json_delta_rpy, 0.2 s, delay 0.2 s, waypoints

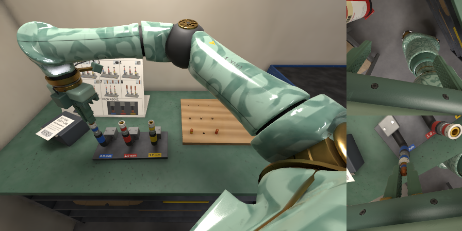R 563 -51 200, 1 0 -100, -88 -48 0, 11. L 383 291 298, 0 0 -100, 0 -100 0, 110. Base. Head -40 44. Camera 157 -52 511, 55 -46 -69, -64 -77 0

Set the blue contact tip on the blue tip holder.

{"right": {"position": {"x": -0.2, "y": -0.2, "z": 0.0}, "rotation": {"roll": 0.0, "pitch": 0.1, "yaw": 1.8}, "grip": 0.19}, "left": {"position": {"x": -0.1, "y": 0.1, "z": 0.8}, "rotation": {"roll": 0.1, "pitch": 0.0, "yaw": 0.0}}, "base": {"forward": 0.1, "left": 0.3, "turn_left": 0.0}, "head": {"pan": 0.2, "tilt": 0.1}}
